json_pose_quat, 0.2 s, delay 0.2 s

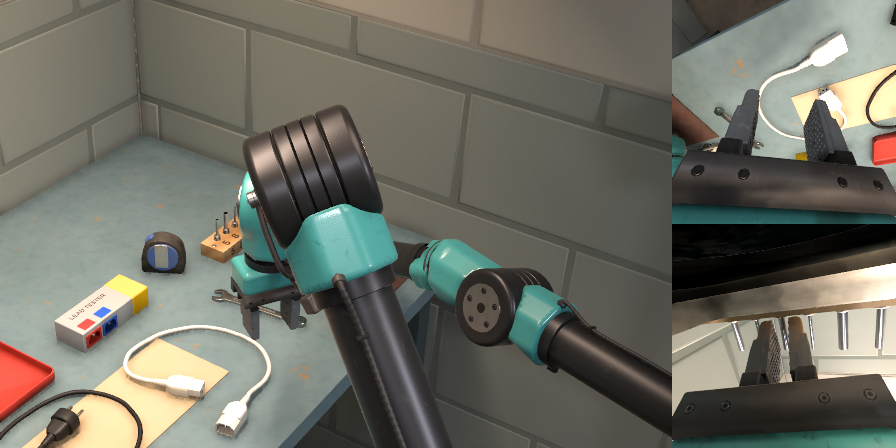R 1011 48 53, 88 30 -37, -33 95 0, 12. L 590 188 153, 0 0 -100, 0 100 0, 45. Camera -441 638 1047, 74 -39 -55, -44 -90 4
{"right": {"position": [1.011, 0.048, 0.053], "rotation": [0.553, -0.137, 0.817, 0.091], "gripper": 0.012}, "left": {"position": [0.590, 0.188, 0.153], "rotation": [0.002, -0.001, -1.000, 0.000], "gripper": 0.045}}

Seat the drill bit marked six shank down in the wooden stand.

{"right": {"position": [1.008, 0.047, 0.054], "rotation": [0.546, -0.137, 0.822, 0.088]}}
